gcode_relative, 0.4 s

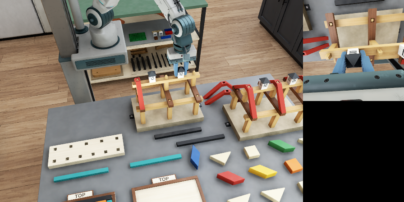R 371 -463 1091, 0 0 -100, -100 0 0, 30. Base. Camera 118 -1283 1816, 10 68 -73, 98 -18 -4

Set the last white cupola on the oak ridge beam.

G91 G1 X0.2 Y-0.4 Z8.8 A0.2 B-0.2 C0.0 S47.2
